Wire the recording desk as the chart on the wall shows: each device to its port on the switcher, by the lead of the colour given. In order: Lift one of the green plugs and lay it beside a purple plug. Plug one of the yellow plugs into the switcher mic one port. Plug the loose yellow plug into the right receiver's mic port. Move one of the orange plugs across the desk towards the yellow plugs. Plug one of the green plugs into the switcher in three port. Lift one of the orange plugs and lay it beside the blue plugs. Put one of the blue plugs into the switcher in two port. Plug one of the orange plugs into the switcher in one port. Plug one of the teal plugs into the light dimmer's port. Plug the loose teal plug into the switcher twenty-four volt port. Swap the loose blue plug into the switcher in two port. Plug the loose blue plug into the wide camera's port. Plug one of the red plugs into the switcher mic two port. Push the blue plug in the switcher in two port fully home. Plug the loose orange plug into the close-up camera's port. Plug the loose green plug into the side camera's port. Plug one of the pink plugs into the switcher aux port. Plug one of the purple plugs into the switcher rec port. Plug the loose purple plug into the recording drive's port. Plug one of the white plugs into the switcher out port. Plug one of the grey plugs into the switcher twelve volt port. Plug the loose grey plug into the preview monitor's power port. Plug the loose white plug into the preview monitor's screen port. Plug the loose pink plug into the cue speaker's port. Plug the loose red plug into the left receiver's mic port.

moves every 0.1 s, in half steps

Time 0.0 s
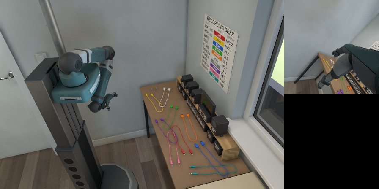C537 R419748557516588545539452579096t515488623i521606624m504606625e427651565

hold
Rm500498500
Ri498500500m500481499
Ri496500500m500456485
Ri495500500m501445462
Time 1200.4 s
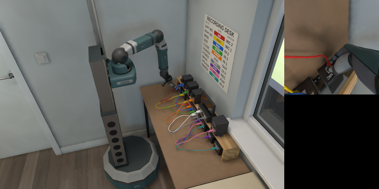C537 R551796653570568479481547586000t515535624i516557625m506544573e512657633

Rt502521492m500500497
Ri504481492m500500497
Rm500500497
Rm500500497
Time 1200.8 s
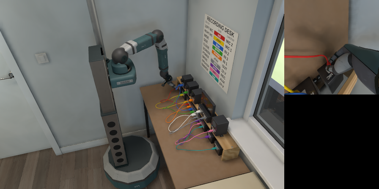C537 R551796653570568479481547587000t516536624i521557625m506544569e512657633

hold
Rm500500497
hold
Rt503520492i497481491m500500497
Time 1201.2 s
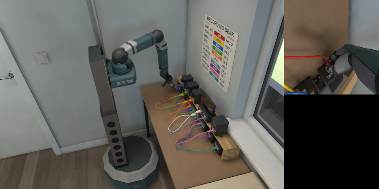C537 R551796653570568479481546587000t516536624i523556625m506544566e512657632

hold
Rt502516494i495485493m500501498
Rt502513496i493487495
Rt503511497i495490496m500501499
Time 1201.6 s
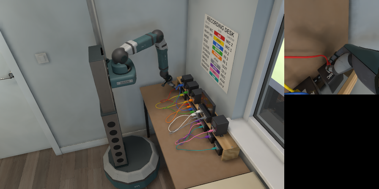C537 R551796653570568479481547586000t516536624i517557625m506545563e512657632

Rt504509497i500492497
Rt504509498i501494498
Rt503508498
Rt502507498i501495498
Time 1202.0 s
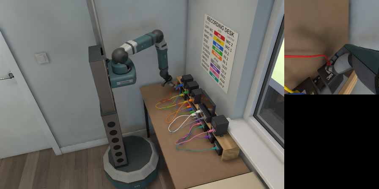C537 R551796653570568479481547586001t517535625i516558625m507545563e512657633

Rm500500501
Ri500495499
Rt501506498m500499502
hold
R504498501t501509497i501491497
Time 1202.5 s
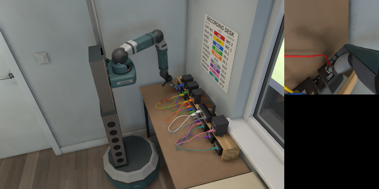C537 R551796653570568479481547586001t517535624i516558626m507544565e512657633

R508496500500502500500t502514495i502487495
R511494498i502487495m500501499
Rt501514495i502487495
Rm500501498
